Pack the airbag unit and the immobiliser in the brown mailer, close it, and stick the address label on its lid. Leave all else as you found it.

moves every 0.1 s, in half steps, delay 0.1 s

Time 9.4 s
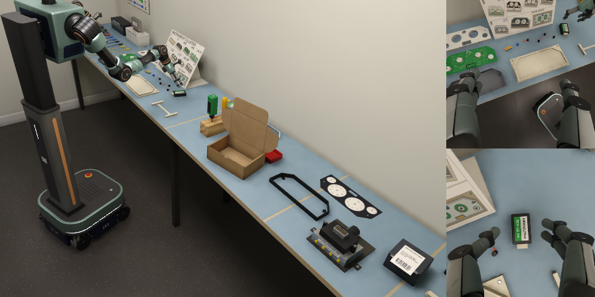C536 R442755779545588512528499404069t500456645i512543647m488543647e370708706 L322702825560579514523500403126t500575645i512426647m488426647e238708781

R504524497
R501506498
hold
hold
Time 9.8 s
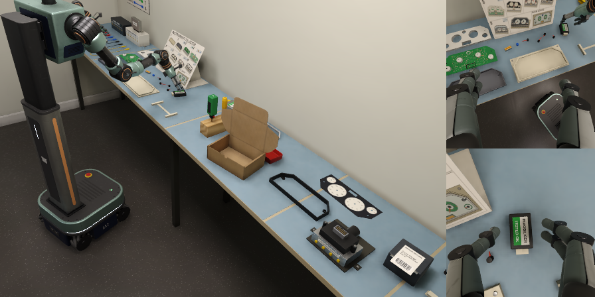C536 R443760779545588513528499404069t500456645i512543647m488543647e371708706 L322702825560579514523500403126t500575645i512426647m488426647e238708781

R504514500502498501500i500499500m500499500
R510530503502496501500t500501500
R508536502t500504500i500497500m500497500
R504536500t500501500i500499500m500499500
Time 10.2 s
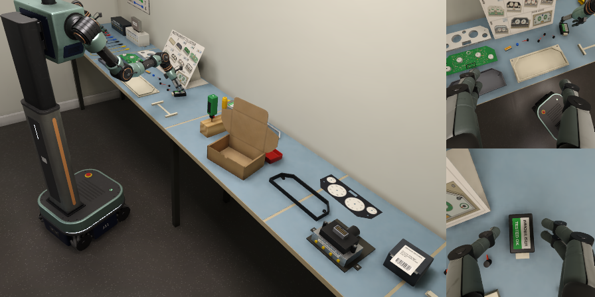C536 R444764780545588514530500405068t500457645i512542647m488542647e372707706 L322702825560579514523500403126t500575645i512426647m488426647e238708781

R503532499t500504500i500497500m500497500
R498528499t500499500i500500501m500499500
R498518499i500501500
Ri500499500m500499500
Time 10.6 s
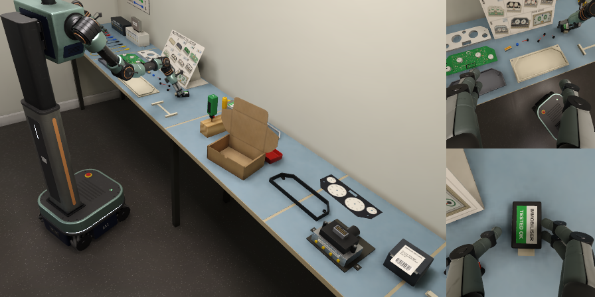C536 R445771780545588514530500405065t500459646i512542647m488541646e374706707 L322702825560579514523500403126t500575645i512426647m488426647e238708781

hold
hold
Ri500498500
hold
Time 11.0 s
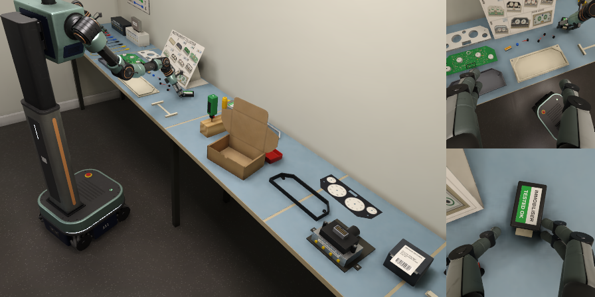C536 R445771780545588514530500405067t500458646i512542647m488542646e374706707 L322702825560579514523500403126t500575645i512426647m488426647e238708781

Ri500499500m500498501
hold
R505498496500502500500
R517496493500506500500
R528494494502510501500
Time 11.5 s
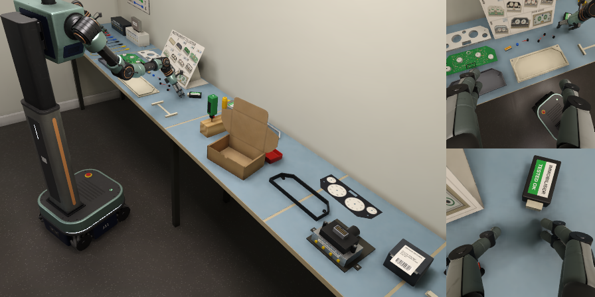C536 R445771780545588513529500404066t500458646i512541647m488541647e374706707 L322702825560579514523500403126t500575645i512426647m488426647e238708781

R529494497502510501500
R520496497500508500500m500501500
R509496496
hold
